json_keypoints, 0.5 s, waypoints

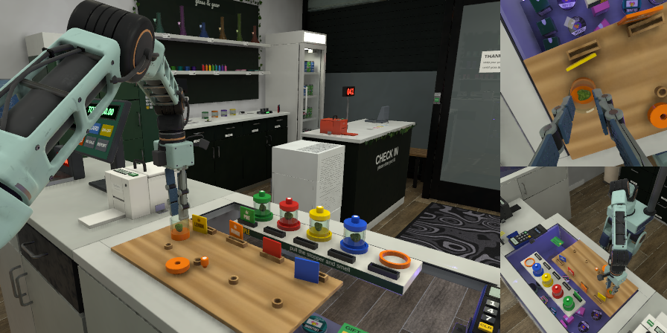R 547 351 88, 2 -1 -100, -9 -100 1, 32. Base. Camera 53 -353 420, 72 65 -25, 67 -74 -1
{"arm": {"points": [544.4, 352.3, 208.1, 549.1, 377.2, 87.9, 544.4, 325.7, 88.3]}, "base": [0.0, 0.0, 0.000]}

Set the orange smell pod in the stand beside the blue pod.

{"arm": {"points": [509.4, 355.4, 218.3, 546.6, 395.1, 102.8, 539.3, 308.7, 103.3]}}
